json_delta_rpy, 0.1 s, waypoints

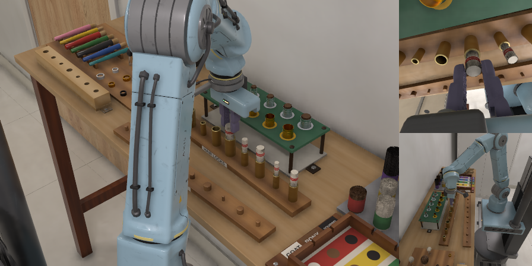R 412 235 94, 0 0 -100, -1 -100 0, 19. Base. Camera -193 -477 765, 48 64 -60, 78 -63 -5

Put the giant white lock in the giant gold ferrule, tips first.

{"arm": {"position": {"x": -0.1, "y": 0.0, "z": 0.0}, "rotation": {"roll": 0.2, "pitch": 0.0, "yaw": 0.3}, "grip": 0.19}, "base": {"forward": 0.0, "left": 0.1, "turn_left": 0.0}}
